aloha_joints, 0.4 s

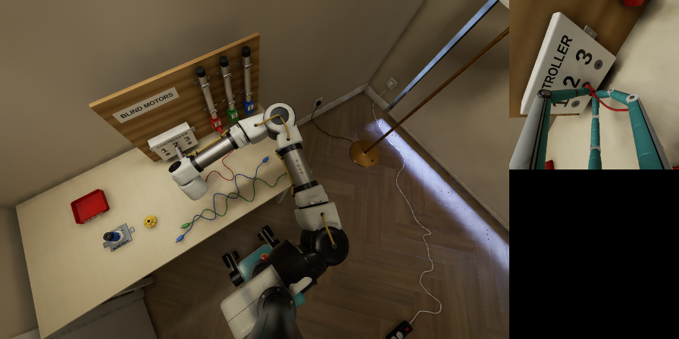R joints 110 21 -102 109 -139 83 98, 686 20 76, 81 -3 -58, -58 2 -81, 8, tips 0 -16 198, 3 6 199, -4 6 199. Torso joints 219. Camera 172 -35 914, 30 -20 -93, -56 -83 0
[1.918, 0.362, -1.778, 1.910, -2.422, 1.452, 1.716, 0.04, 0.000, -0.016, 0.198, 0.003, 0.006, 0.199, -0.004, 0.006, 0.199, 0.219]

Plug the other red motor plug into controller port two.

[1.917, 0.370, -1.774, 1.862, -2.426, 1.417, 1.682, 0.05, 0.000, -0.011, 0.195, -0.011, -0.006, 0.193, 0.009, -0.006, 0.192, 0.219]
